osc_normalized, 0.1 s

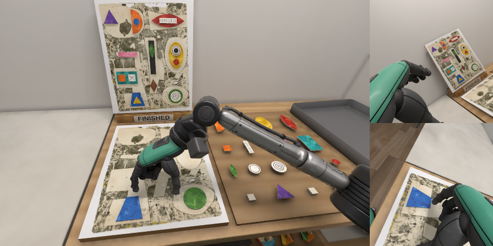R 412 7 58, -21 4 -98, 20 98 0, 55, tips 15 -1 125, 15 94 125, 6 44 73, -10 41 64, -22 39 58. L 355 362 303, 49 -45 -75, -72 26 -64, 96, tips 15 12 123, 21 -106 124, 4 -106 125, -13 -107 122, -28 -104 102. Base. Head -9 26. Camera 167 -14 421, 80 -14 -58, -15 -99 3

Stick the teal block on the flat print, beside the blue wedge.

[0.035, -0.147, 0.000, -0.001, -0.013, -0.086, -0.19, 0.000, 0.000, 0.000, 0.000, 0.000, 0.000, 0.000, 0.000, 0.000, 0.000, 0.000, 0.000, 0.000, 0.000, 0.000, 0.000, 0.000, 0.000, 0.000, 0.000, 0.000, -1.00, 0.000, 0.000, 0.000, 0.000, 0.000, 0.000, 0.000, 0.000, 0.000, 0.000, 0.000, 0.000, 0.000, 0.000, 0.000, 0.000, 0.000, 0.000, 0.000, 0.000]
